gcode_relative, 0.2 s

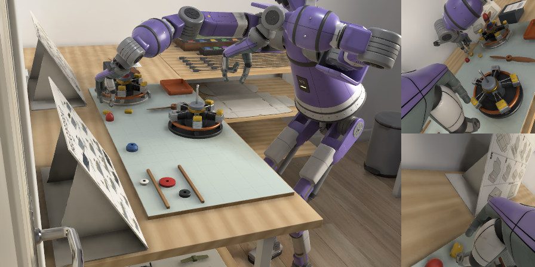R 706 -296 61, 1 0 -100, 24 -97 0, 18, tips 15 23 124, 15 70 126, 6 43 74, -10 40 66. L 462 70 213, 0 0 -100, -64 77 0, 18, tips 15 -25 125, 15 -70 126, 6 -44 74, -10 -40 66. Base. Camera 1420 1081 675, -58 -70 -43, -79 62 6

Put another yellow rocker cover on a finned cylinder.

T1 G91 G1 X0.0 Y-0.2 Z-8.9 A-0.5 B0.1 C-0.5 S18.6
T2 G91 G1 X0.0 Y0.0 Z0.0 A0.0 B0.0 C0.0 S17.2
